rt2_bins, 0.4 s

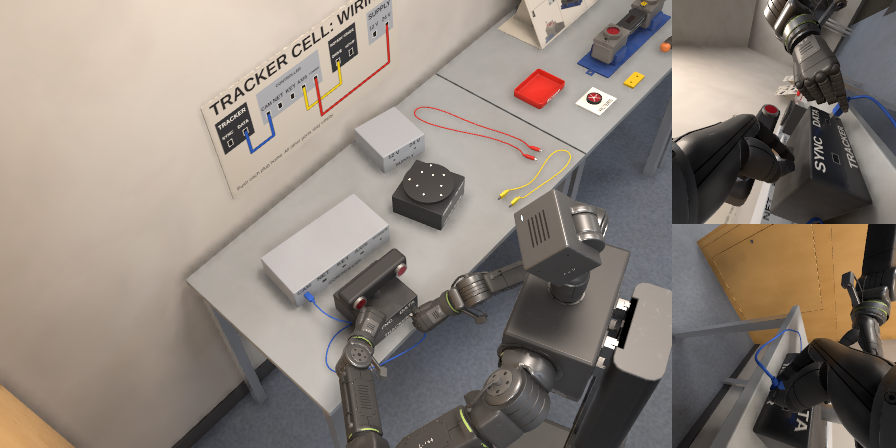R 378 -54 46, 51 -22 -83, 40 92 0, 4, tips 14 27 105, 13 49 107, 6 38 53, -8 36 47, -18 36 43. L 474 14 103, 36 -48 -80, 16 88 -46, 0, tips 12 -35 104, 16 -43 106, 5 -37 57, -8 -34 51, -18 -34 47. Base. Camera 12 753 1663, 35 -49 -79, -88 -45 -11

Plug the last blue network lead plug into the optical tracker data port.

0 130 127 129 127 128 131 255 128 128 128 128 128 128 128 128 128 128 128 128 128 128 128 128 128 128 128 128 128 255 127 129 127 128 128 128 128 128 128 128 128 128 128 128 128 128 128 128
